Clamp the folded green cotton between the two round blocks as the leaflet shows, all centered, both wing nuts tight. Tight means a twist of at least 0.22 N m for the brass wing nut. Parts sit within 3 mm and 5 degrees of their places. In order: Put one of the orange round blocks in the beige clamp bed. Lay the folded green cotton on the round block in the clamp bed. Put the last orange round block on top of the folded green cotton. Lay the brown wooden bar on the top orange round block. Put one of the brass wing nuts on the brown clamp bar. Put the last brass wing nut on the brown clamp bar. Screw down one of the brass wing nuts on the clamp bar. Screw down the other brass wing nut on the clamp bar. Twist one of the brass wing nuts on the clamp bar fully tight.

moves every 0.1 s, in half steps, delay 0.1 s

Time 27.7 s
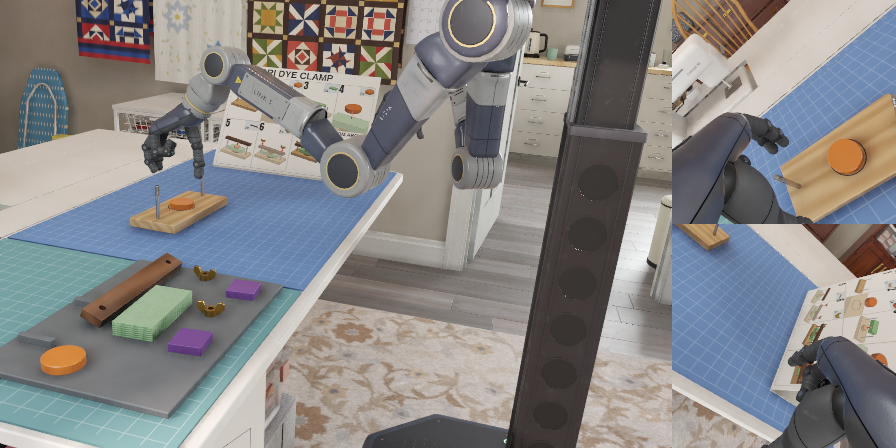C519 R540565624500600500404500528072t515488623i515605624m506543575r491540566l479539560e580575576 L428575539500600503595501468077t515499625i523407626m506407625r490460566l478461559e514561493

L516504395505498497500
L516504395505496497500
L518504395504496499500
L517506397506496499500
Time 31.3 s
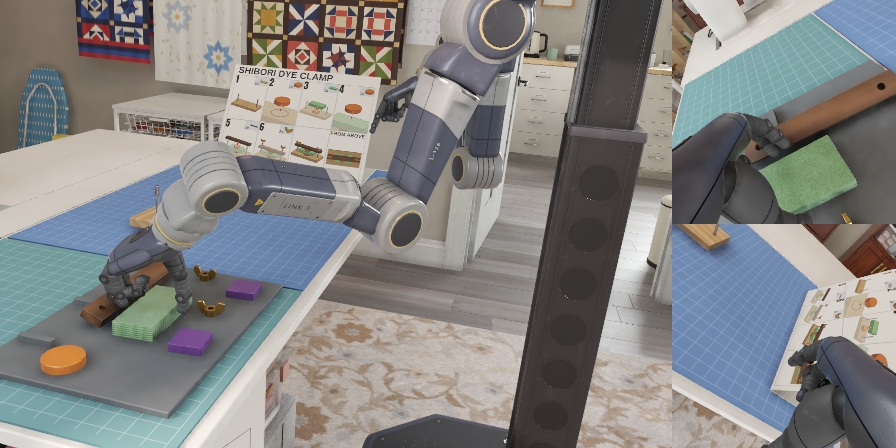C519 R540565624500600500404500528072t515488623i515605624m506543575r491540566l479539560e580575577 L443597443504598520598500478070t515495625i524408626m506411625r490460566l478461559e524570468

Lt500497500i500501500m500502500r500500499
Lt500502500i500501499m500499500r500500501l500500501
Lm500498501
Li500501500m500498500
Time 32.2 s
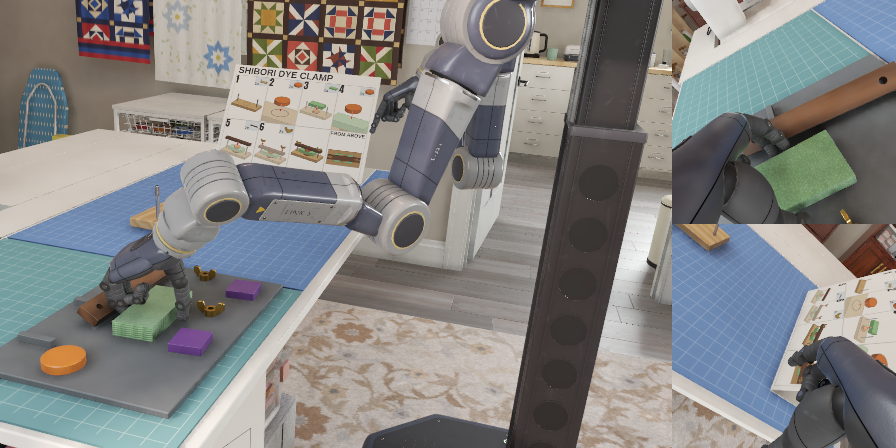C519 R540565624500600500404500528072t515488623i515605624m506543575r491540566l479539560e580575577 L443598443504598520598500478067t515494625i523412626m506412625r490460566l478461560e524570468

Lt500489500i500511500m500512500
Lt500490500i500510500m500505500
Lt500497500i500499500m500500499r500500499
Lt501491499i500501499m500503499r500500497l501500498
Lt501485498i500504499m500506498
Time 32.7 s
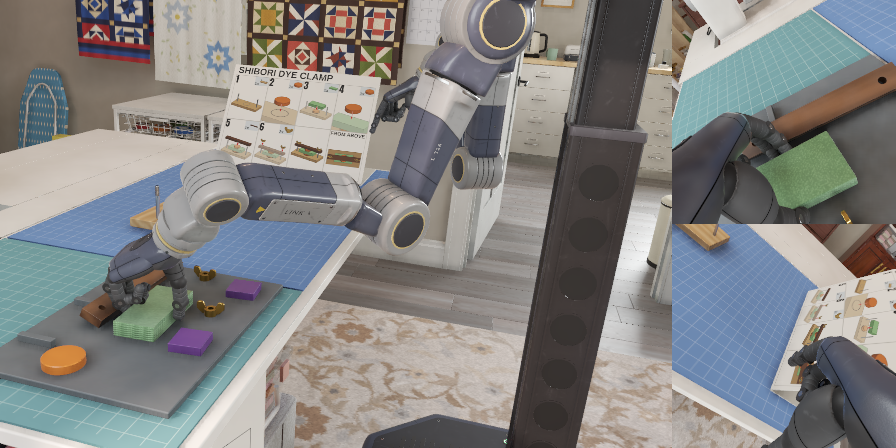C519 R540565624500600500404500528072t515488623i515605624m506543575r491540566l479539560e580575577 L443598443504598520598500478055t515489625i524419626m506419625r490460566l478461560e524570468

Lt501487499m500507499r500500497l501500497
L502496500t501486498i499509499m500510498r500500497
L502482500r500500497l501500497
L501464504r500500497
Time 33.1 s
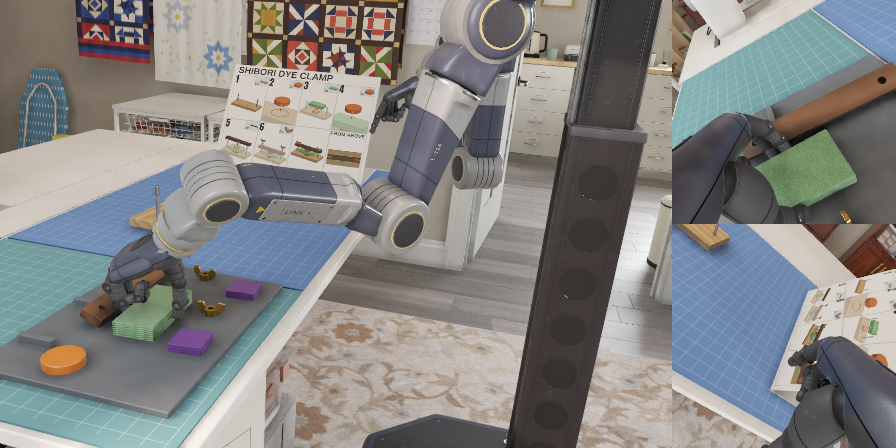C519 R540565624500600500404500528072t515488623i515605624m506543575r491540566l479539560e580575577 L443597443504598520598500478053t515488624i524419625m507419625r490460562l479461556e524570468

L499446516t501484498i500507500m500508499r500500497l500500498
L495436534l500500498
L491448562r500499497l500500498
L488464585500502500500
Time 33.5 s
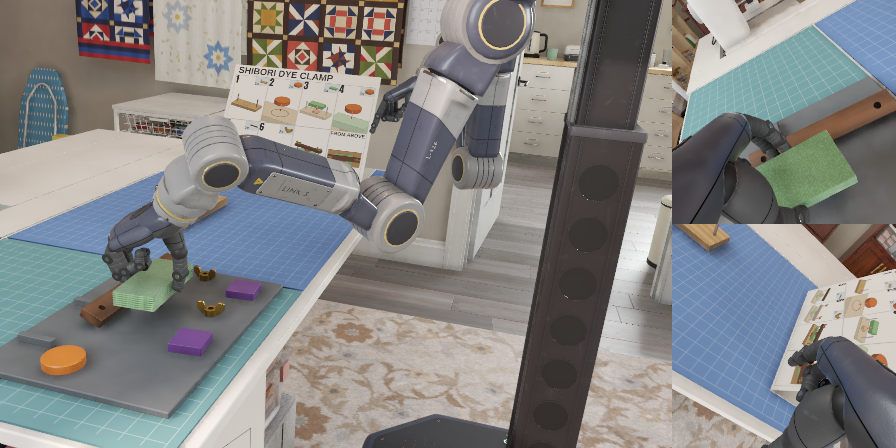C519 R540565624500600500404500528072t515488623i515605624m506543575r491540566l479539560e580575576 L442585448504598520598500478053t515488624i524420626m507420625r490460559l479461553e522569469

L486478595i499507499l500499499
L486484599502502500500
L486486599502504498500r499499499l500499499
L486484599500504500500
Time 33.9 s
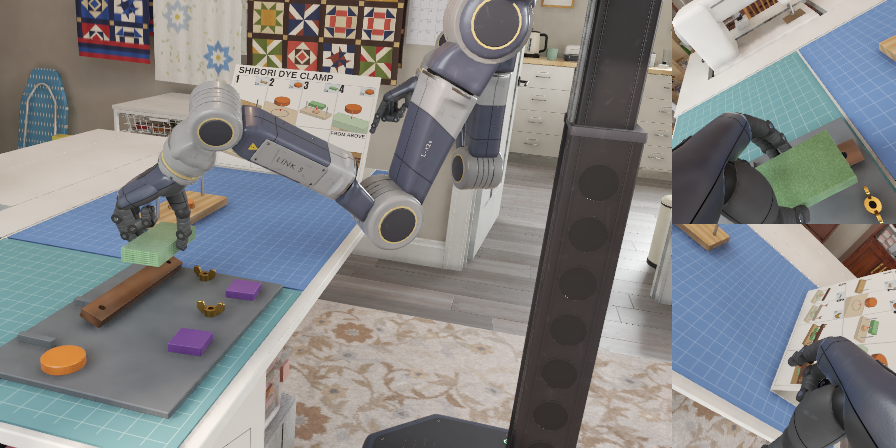C519 R540565624500600500404500528072t515488623i515605624m506543575r491540566l479539560e580575577 L438580470505598520597500476053t515488624i524420625m507420625r490459557l479460552e523570474

L486484597
L486486597502502500500m499508498r500498499l500499499
L486486599502504500500
L486486599500504500500e479488532
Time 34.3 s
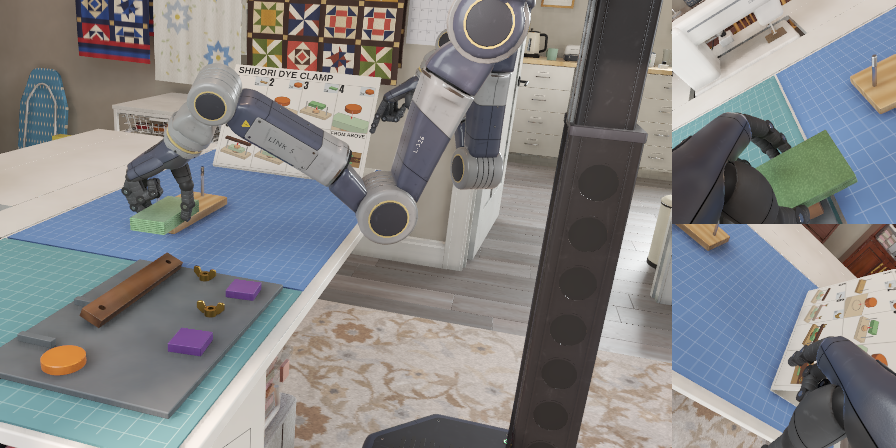C519 R540565624500600500404500528072t515488623i515605624m506543575r491540566l479539560e580575576 L435577492506598520597500474053t515488624i524420625m506420625r490457556l478459551e521569479

L486486599
L486488599500504500500
L486492597
L488496598502502502500
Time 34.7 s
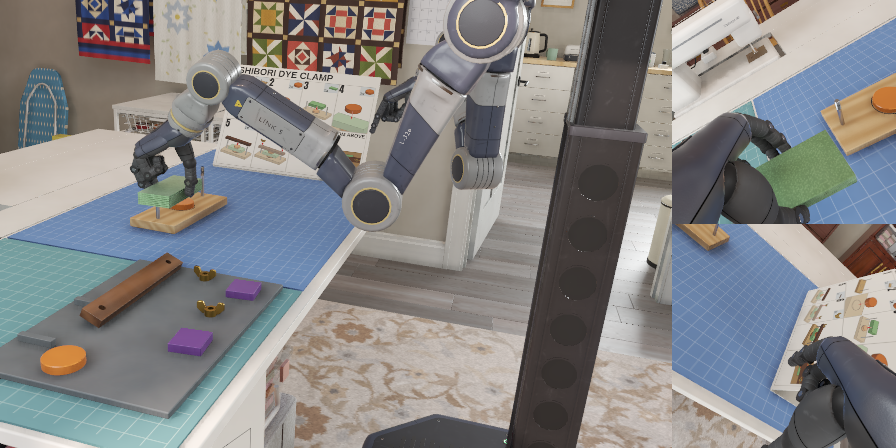C519 R540565624500600500404500528072t515488623i515605624m506543575r491540566l479539560e580575577 L431574514507598520596499472053t515488624i524420625m506420625r490457556l478459551e517565486

L488500600502502502500
L486500599
L486500599500502500500
L486502597
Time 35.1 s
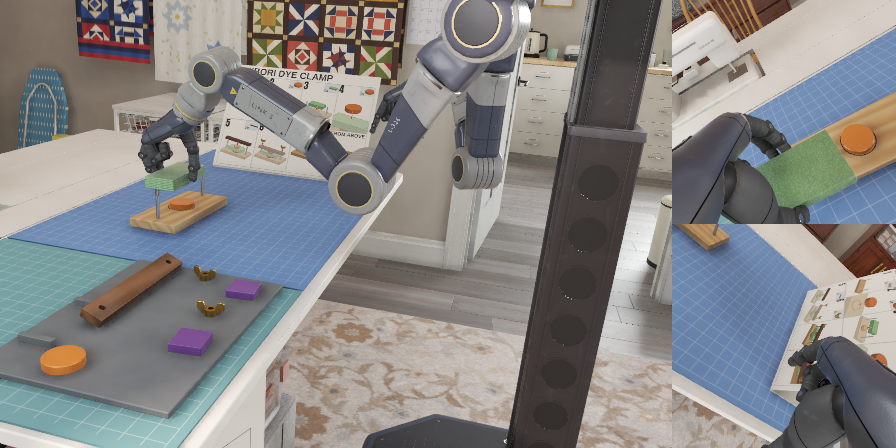C519 R540565624500600500404500528072t515488623i515605624m506543575r491540566l479539560e580575577 L429574534506598520596500471053t515488624i524420625m506420625r490457556l478459551e514562491

L487506591502502502500
L490512580t500485498
L492516560
L494514540
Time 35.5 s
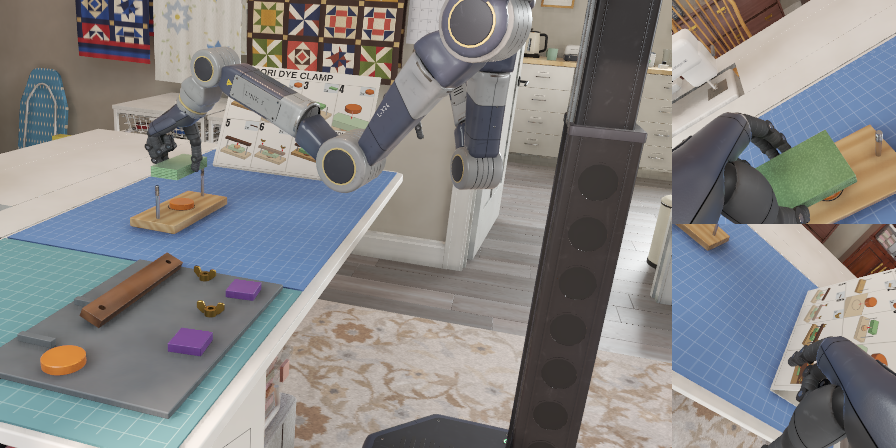C519 R540565625500600500404500528072t515488623i515605624m506543575r491541566l479539560e580575577 L425575556507598520595500469053t515488624i524420625m506420625r490457556l478459551e509555501

L498508518
hold
hold
hold
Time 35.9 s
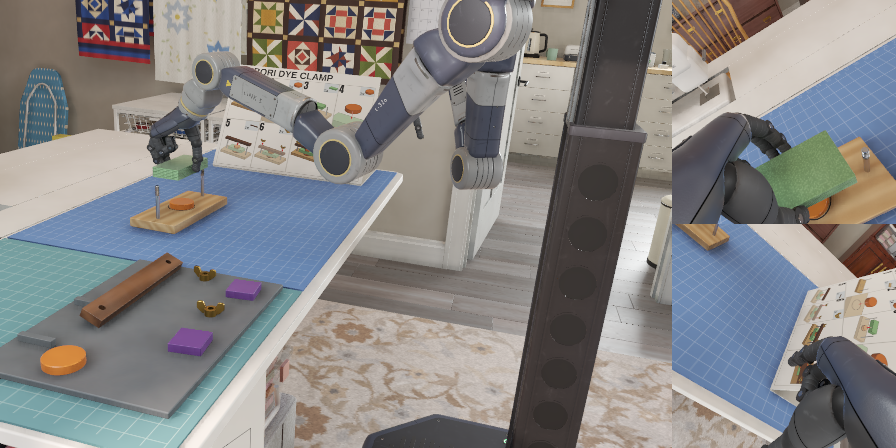C519 R540565624500600500404500528072t515488623i515605624m506543575r491540566l479539560e580575577 L425577560506598520595500469053t515488624i523420625m506420625r490457556l478459551e509554502

hold
hold
L501502496
hold
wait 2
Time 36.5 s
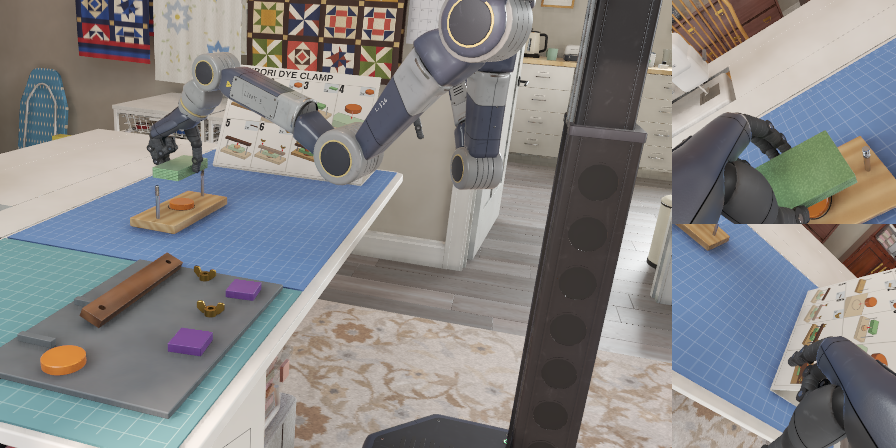C519 R540565624500600500404500528072t515488623i515605624m506543575r491541566l479539560e580575577 L425577560506598520595500469053t515488624i524420625m506420625r490457556l478459551e509554501

hold
L500512498
L502526498498500500500
L502540498
L502548500
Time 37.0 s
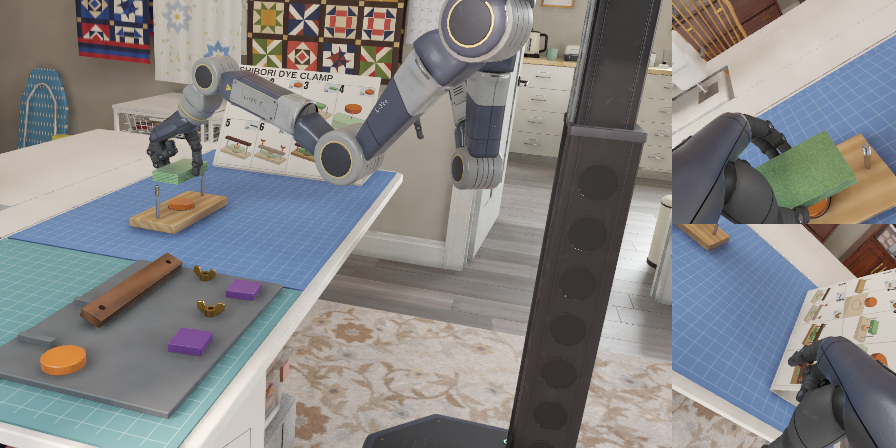C519 R540565624500600500404500528072t515488623i515605624m506543575r491540566l479539560e580575577 L425581560506598519595500469053t515488624i523420625m506420625r490457556l478459551e509555501

L500550498500502500500
L500544498
L500534498
L502522498
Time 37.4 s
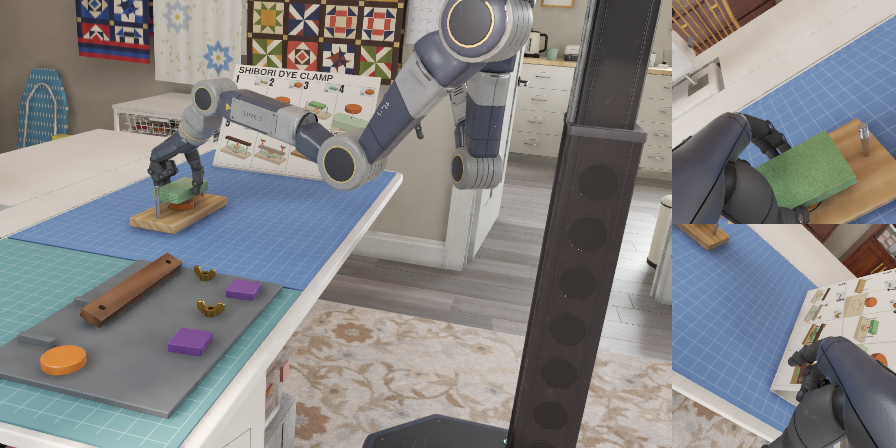C519 R540565624500600500404500528072t515488623i515605624m506543575r491540566l479539560e580575577 L425591560507598519595499468053t515488624i523420625m506420625r490457556l478459551e511557500

L502510498
hold
hold
hold
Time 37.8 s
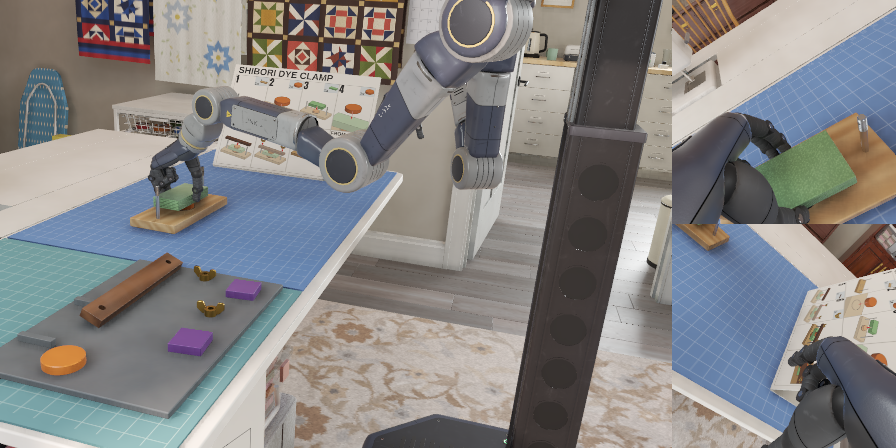C519 R540565624500600500404500528072t515488623i515605624m506543575r491540566l479539560e580575577 L425593560506598519595500468054t515489624i523419625m506420625r490457556l478459551e511557500

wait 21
Lt500487499i499506500m500507499
Lt500494500i500502500m500503500
Lt500501500i500499500m500499500
Lt500502500i500498500m500498500
Lt500503500i500497500m500497500
Lt500504500i500496500m500496500
Lt500506500i500493500m500493500r500502504l500501503
hold
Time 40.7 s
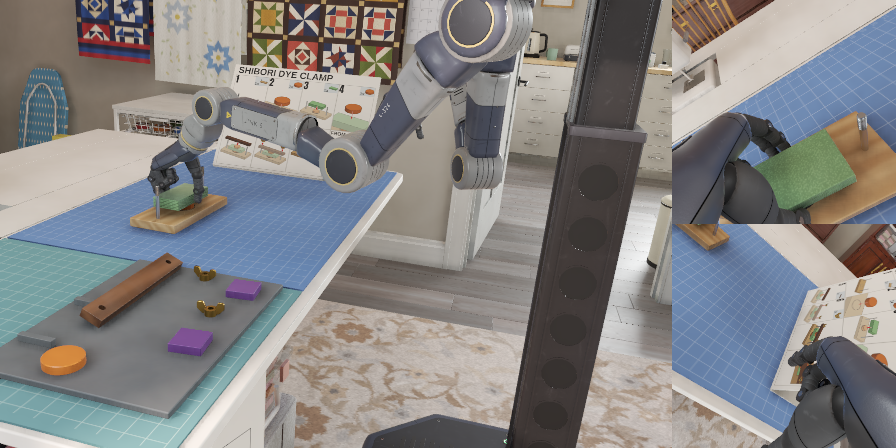C519 R540565624500600500404500528072t515488623i515605624m506543575r491540566l479539560e580575577 L425593560507598519595500468062t515493624i523415625m506415625r490457556l478459551e511557500

Lt500502500i500497500r500502507l501502506
L500500498r500500504l501501504
Lr500500504l500500502
Ll500500502
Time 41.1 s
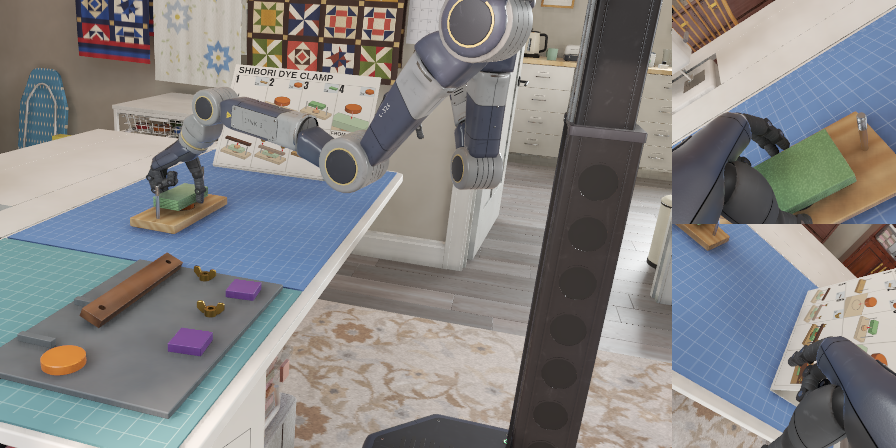C519 R540565624500600500404500528072t515488623i515605624m506543575r491541566l479539560e580575577 L425593560507598519595500468070t515496624i523411625m506411625r490459563l479461557e511557500

Lr500500502
L500486498l501501502
L500468498r500501501
L501446496r500501501
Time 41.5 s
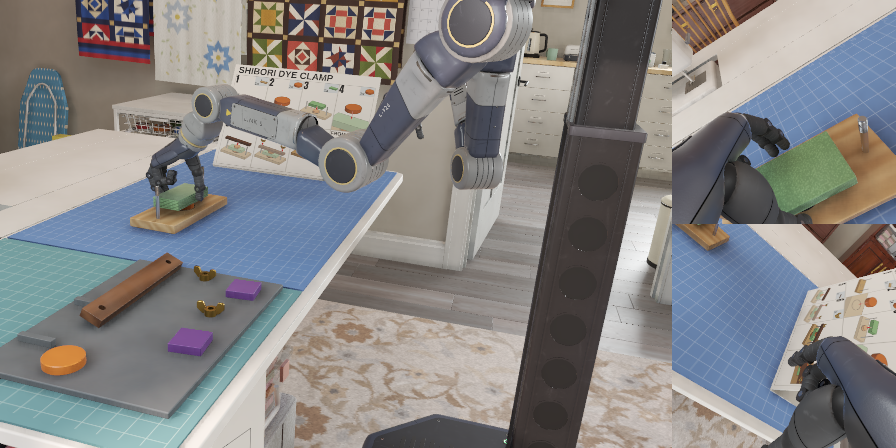C519 R540565624500600500404500528072t515488623i515605624m506543575r491540566l479539560e580575577 L425589560507598519595500468070t515496624i523411625m506411625r490459565l479461559e511557500

L502430490l500500501
L502438460
L501458425498500500500
L500480402
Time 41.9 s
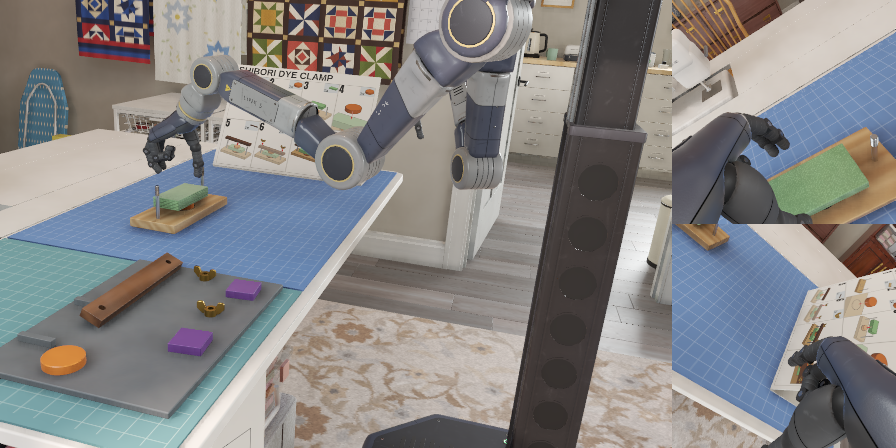C519 R540565625500600500404500528072t515488623i515605624m506543575r491540566l479539560e580575577 L425576551506598518595500469070t515496624i523411625m506411625r490460566l479461560e510557498

L501496396496500501500
L501502394496498501500
L501502396496498501500
L501502396496500501500
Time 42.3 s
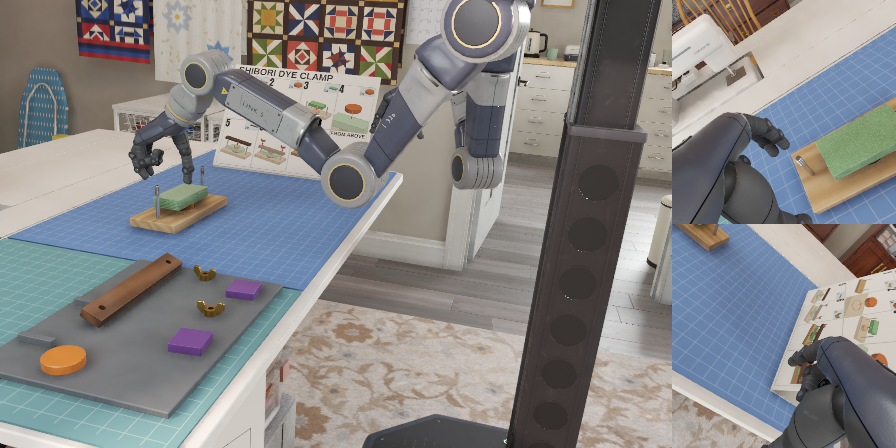C519 R540565624500600500404500528072t515488623i515605624m506543575r491540566l479539560e580575577 L424576528505599516595500470070t515496624i523411625m506411625r490460566l479461560e512562489

L501502396496500501500
L501504396496498501500
L503506396494498499500
L503508396494500501500
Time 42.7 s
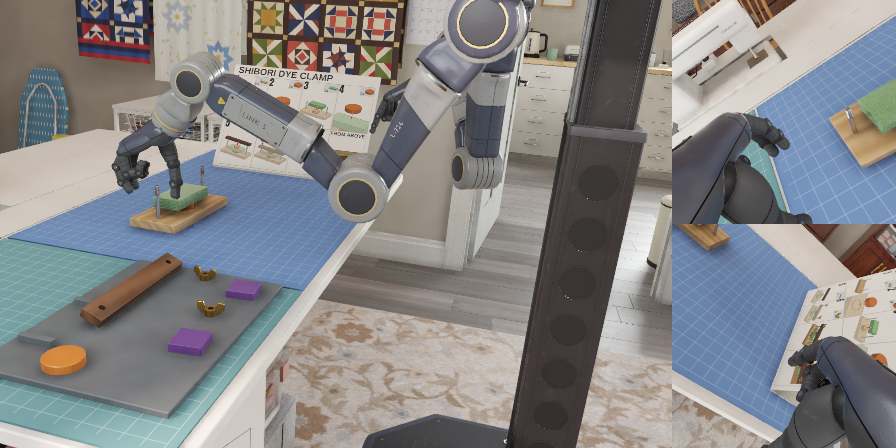C519 R540565624500600500404500528072t515488623i515605624m506543575r491540566l479539560e580575577 L425576505504599512596500470070t515496624i523411625m506411625r490460566l479461560e514564482

L501508398496500501500
L501510398496498501500
L501508396494498501500
L501508396494500501500
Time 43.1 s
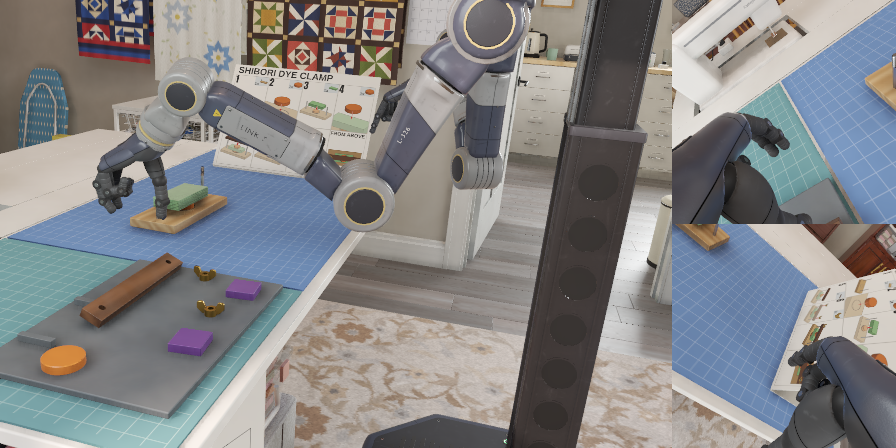C519 R540565624500600500404500528072t515488623i515605624m506543575r491540566l479539560e580575577 L424578482503600508596499471070t515496624i523411625m506411625r490460566l479461560e514565476

L501508398496500501500
L503510398495498503500
L503510398495498503500
L501510396494498501500
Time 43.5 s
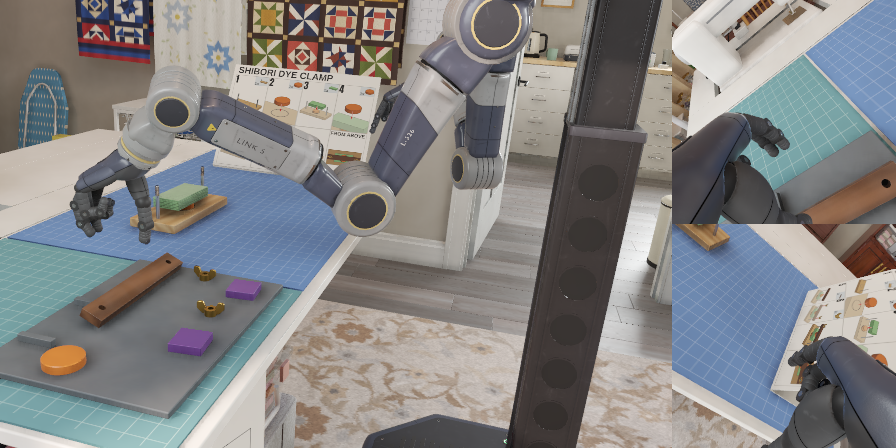C519 R540565624500600500404500528072t515488623i515605624m506543575r491540566l479539560e580575577 L424580459501600505596500472070t515496624i523411625m506411625r490460566l479461560e512564470

L501508398
L503508398496500501500
L503510398495500503500e476480467
L503508398496498501500
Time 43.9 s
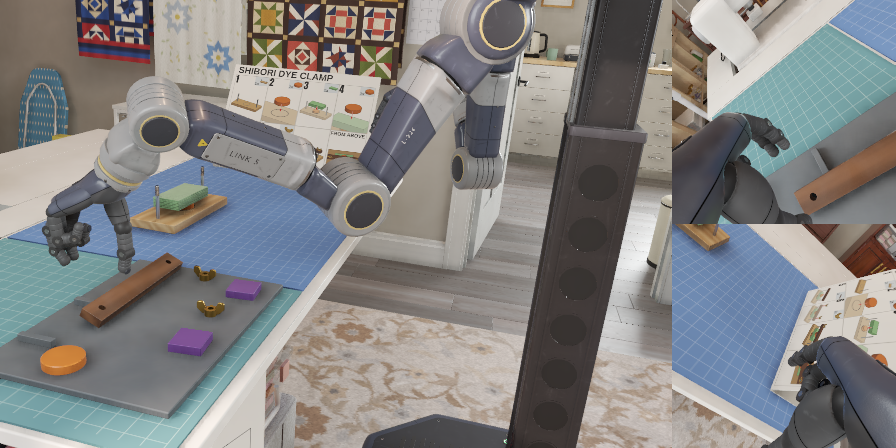C519 R540565624500600500404500528072t515488623i515605624m506543575r491540566l479539560e580575577 L424582436501600502596500472070t515496624i523411625m506411625r490460566l479461560e508561462

L501508398496498501500
L501516404
L503524415
L502532443
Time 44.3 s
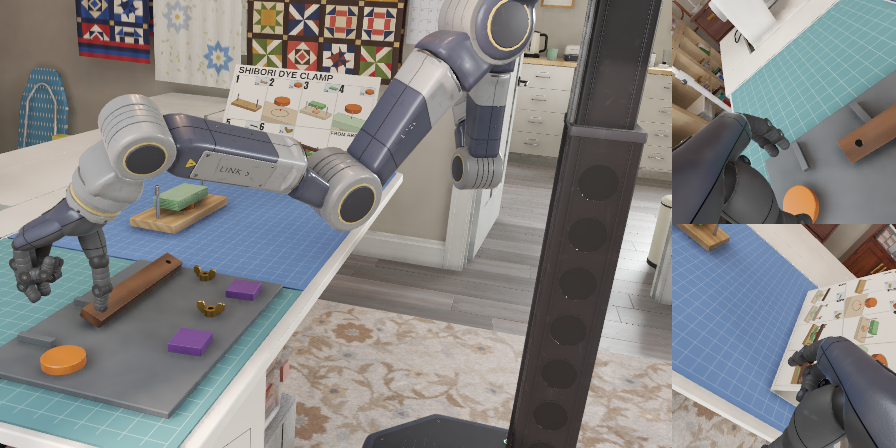C519 R540565624500600500404500528072t515488623i515605624m506543575r491541566l479539560e580575577 L424584417501600501596499473070t515496624i523411625m506411625r490460566l479461560e504557455

L501536474
L501526494
L502510500
hold
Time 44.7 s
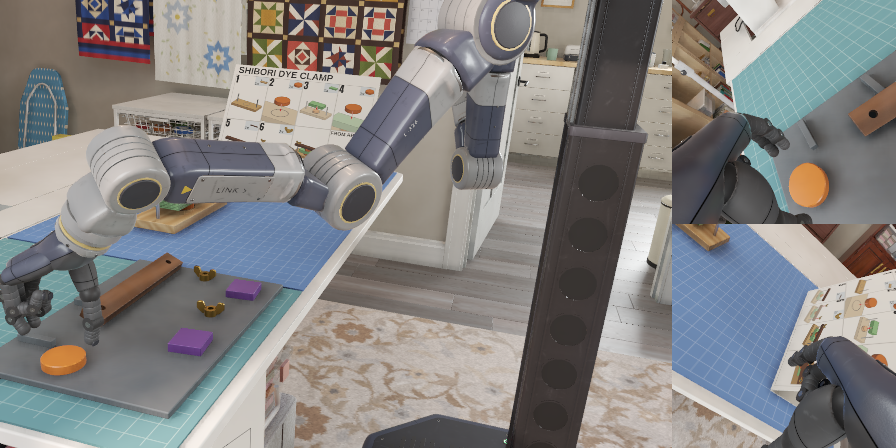C519 R540565624500600500404500528072t515488623i515605624m506543575r491540566l479539560e580575577 L424590411500600500596500473070t515496624i523411625m506411625r490460566l479461560e504555451

hold
hold
L502502502
L501500504
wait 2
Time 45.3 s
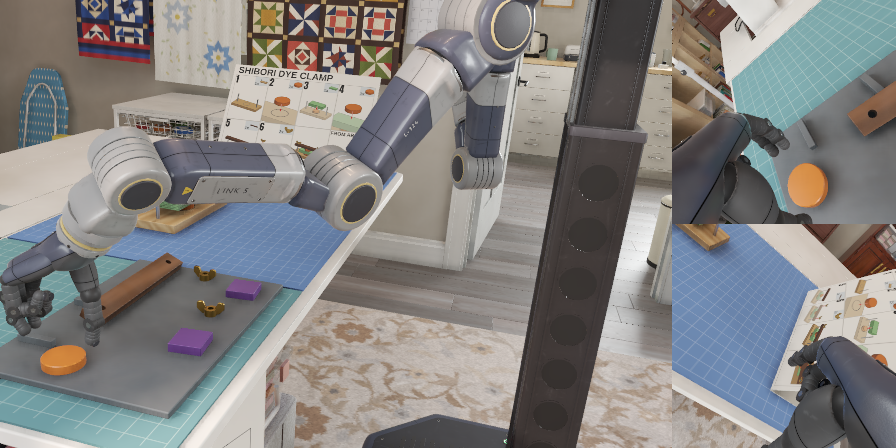C519 R540565624500600500404500528072t515488623i515605624m506543575r491541566l479539560e580575577 L424590412500600500596500473070t515496624i523411625m506411625r490460566l479461560e504555451

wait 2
L502504500t500499500i500501500m500501500
L502518500t500498500
L502534500500502502500t501493500i500503500m500503500r500500499l500499499
L502542500t500499500i500501500m500501500r500500501l501500500
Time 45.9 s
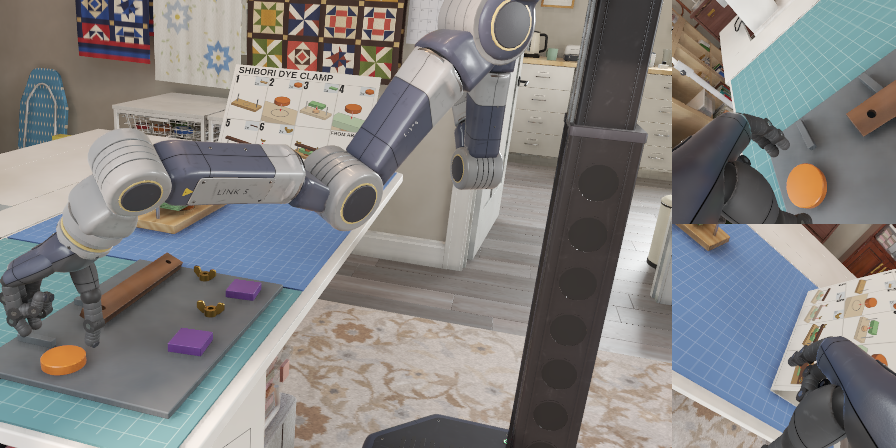C519 R540565624500600500404500528072t515488623i515605624m506543575r491540566l479539560e580575577 L424593412500600500596500473068t515494624i523412625m506412625r490460566l479461560e505556451

L502538500t500494500i500504500m500504500r500500499l500500499
L502524500t500499500i500503500m500503500r500500501l500500501
Lt500495500m500502500r500500499l500499500
Lt500501500r500500501l500500501
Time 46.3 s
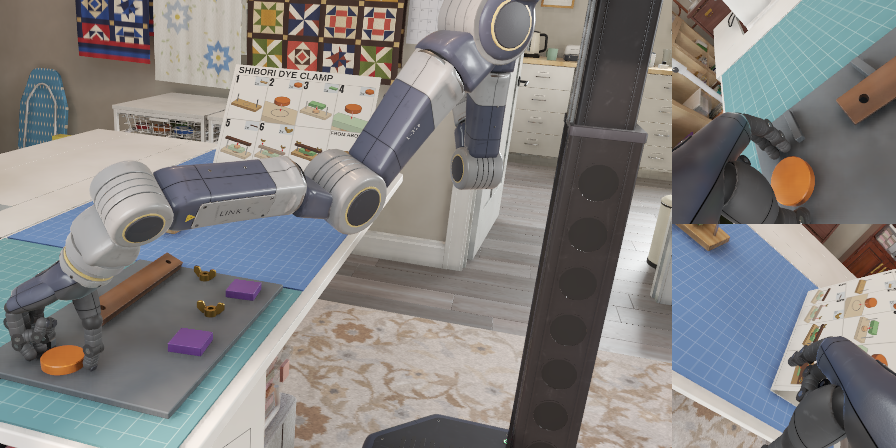C519 R540565624500600500404500528072t515488623i515605624m506543575r491541566l479539560e580575577 L424599412500600500596500472059t515490624i523416625m506415625r490460566l478461559e506557451

hold
L502500500
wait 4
Lt500494500i500506500m500506500
Lt500488500i500512500m500512500
Lt500488500i500512500m500512500
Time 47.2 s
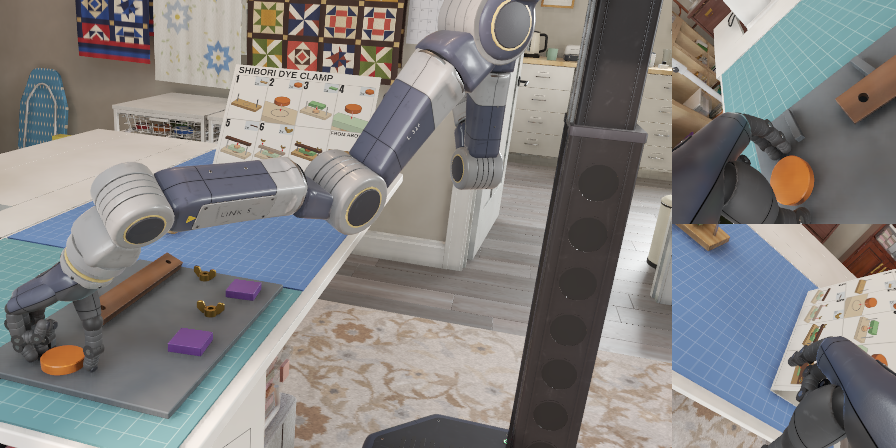C519 R540565624500600500404500528072t515488623i515605624m506543575r491540566l479539560e580575577 L424599412500600500596500472054t515487624i523419625m506419625r490460566l478461560e506557451

Lt500498500i500503500m500503500
Lt500496499r500500499l501500499
Lt501490498i500503499m500502499r500500497l501500497
Lt501486498i499505499m500505498
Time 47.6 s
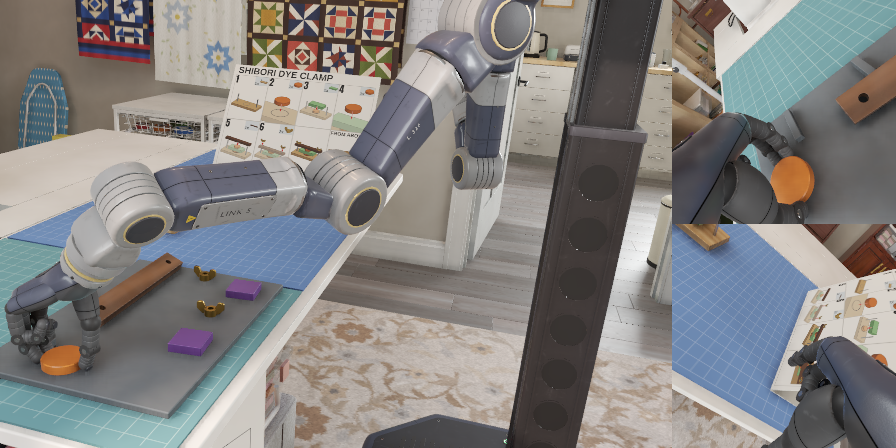C519 R540565624500600500404500528072t515488623i515605624m506543575r491541566l479539560e580575577 L424599412500600500596500472044t515483624i524424626m506424625r490460566l479461560e506557451

Lt501488498i499506499r500500497l501500497
L502496500t501486498i499509499m500508498r500500497l501500497
L502478500r500500497
L501458506r500500497l500500498
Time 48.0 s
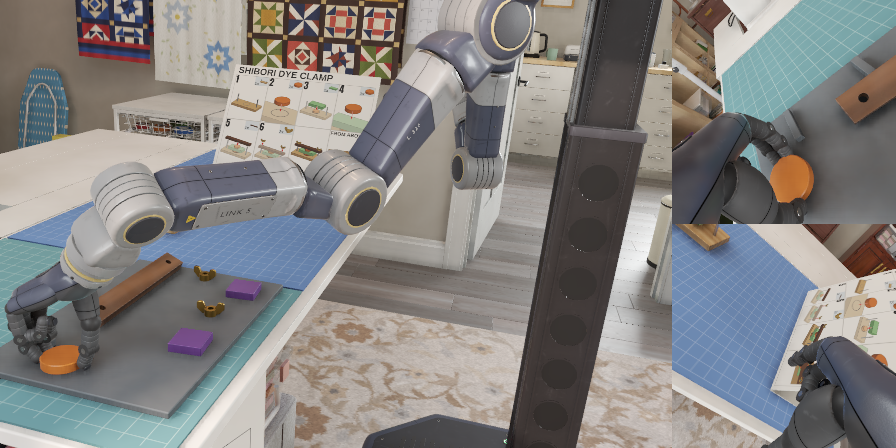C519 R540565624500600500404500528072t515488623i515605624m506543575r491540566l479539560e580575577 L424598412500600500596500472042t515482624i524424625m506425625r490460562l479461556e506557451

L501442523r500500497l500500498
L501438545
L501454574m500506499r500499498l500499498
L501472596
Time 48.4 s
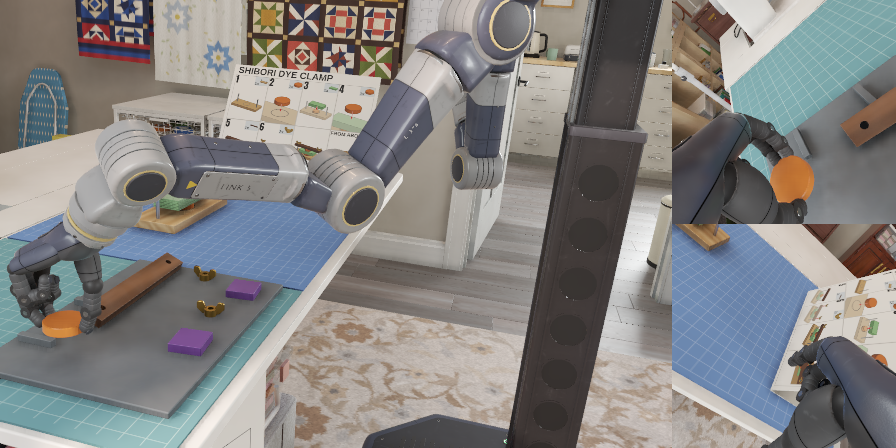C519 R540565624500600500404500528072t515488623i515605624m506543575r491540566l479539560e580575577 L424587417499600500596501472042t515482624i524425626m506425625r491460559l479461553e505557454

L503484605
L503488605500502498500r499499499l500499499
L501490604
L501492606500502500500
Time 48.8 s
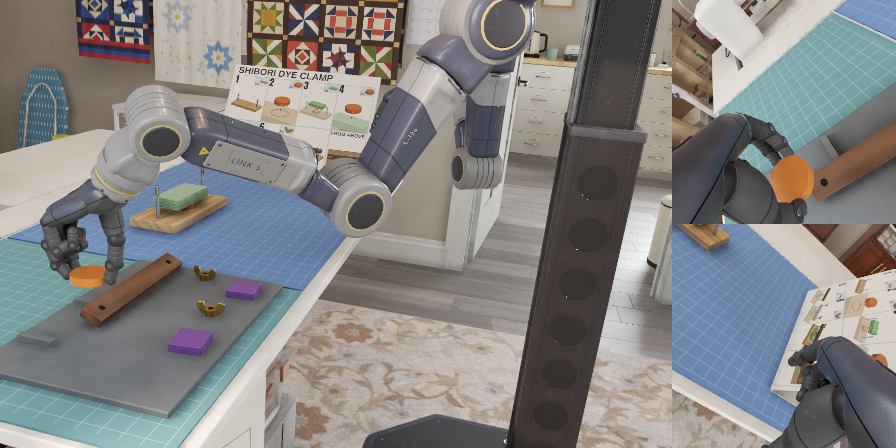C519 R540565624500600500404500528072t515488623i515605624m506543575r491541566l479539560e580575577 L424582442500600499596500471042t515482624i524425626m506425625r490459557l479459552e511563466

L501490606r500499499l500499499
L501490604500502500500
L503490605
L501490604502502500500r500498499
